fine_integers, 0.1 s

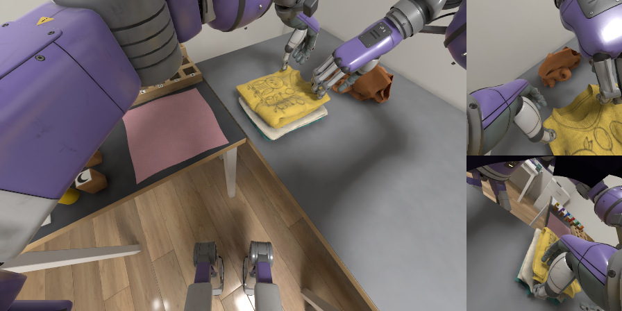R 522 -251 90, 13 4 -99, -31 95 0, 50, tips 15 14 125, 21 80 125, 4 79 125, -12 80 122. L 644 -177 88, -1 3 -100, -54 84 3, 50, tips 15 -14 124, 21 -79 125, 4 -79 125, -13 -80 122. Base. Head 0 62. Camera 188 0 363, 47 0 -88, 0 -100 0
52203,-25103,9030,-4719,29704,313,5028,1497,1417,12456,2125,7963,12548,388,7928,12529,-1246,7972,12194,64370,-17744,8794,8871,-30080,-446,5023,1515,-1399,12449,2057,-7924,12547,401,-7921,12518,-1294,-8019,12157,0,0,0,-6,10825

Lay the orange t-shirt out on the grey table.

52062,-25565,10961,-3256,29876,235,5038,1486,1384,12463,2125,7988,12529,384,7918,12531,-1243,7992,12197,64389,-17357,10726,9376,-29981,12,4996,1514,-1459,12447,2061,-7918,12550,401,-7901,12514,-1283,-7963,12180,2,5,2,-8,10823
